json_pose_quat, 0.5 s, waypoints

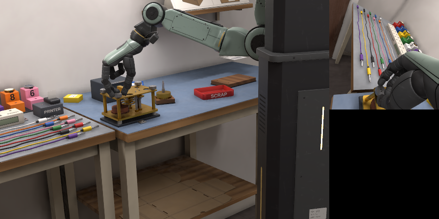R 280 455 114, 1 1 -100, 11 99 1, 11, tips 17 44 148, 32 82 150, 7 66 148, -13 52 67. Base. Camera -1269 537 510, 95 -14 -29, -15 -99 -4
{"arm": {"position": [0.280, 0.455, 0.114], "rotation": [0.004, 0.053, 0.999, 0.004], "gripper": 0.011, "thumb": [0.017, 0.044, 0.148], "index": [0.032, 0.082, 0.150], "middle": [0.007, 0.066, 0.148], "ring": [-0.013, 0.052, 0.067]}, "base": [0.000, 0.000, 0.000]}

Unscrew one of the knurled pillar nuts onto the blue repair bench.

{"arm": {"position": [0.273, 0.455, 0.130], "rotation": [0.002, 0.246, 0.969, 0.000], "gripper": 0.041, "thumb": [0.019, 0.029, 0.149], "index": [0.031, 0.091, 0.150], "middle": [0.008, 0.085, 0.150], "ring": [-0.013, 0.050, 0.076]}, "base": [0.000, 0.000, 0.001]}
